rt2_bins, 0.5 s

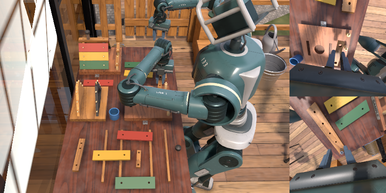R 420 -360 148, 0 0 -100, 100 0 0, 38. L 318 -58 127, 0 0 -100, -97 -23 0, 17. Base. Camera 70 951 1098, 21 -66 -72, -95 -33 2

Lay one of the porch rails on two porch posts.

0 128 128 128 128 128 128 168 108 104 102 127 127 149 232 128 128 128
